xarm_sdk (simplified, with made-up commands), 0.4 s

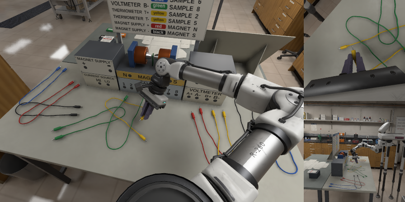R 607 123 77, -39 29 -87, 60 80 -1, 11. Base. Head 12 49. Camera 246 16 595, 65 14 -75, 21 -98 0
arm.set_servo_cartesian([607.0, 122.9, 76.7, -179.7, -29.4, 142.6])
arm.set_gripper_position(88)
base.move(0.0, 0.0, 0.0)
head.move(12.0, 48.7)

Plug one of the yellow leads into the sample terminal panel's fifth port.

arm.set_servo_cartesian([629.1, 127.5, 77.7, -179.8, -29.8, 111.1])
arm.set_gripper_position(3)
base.move(0.1, 0.0, 0.0)
head.move(12.1, 48.5)
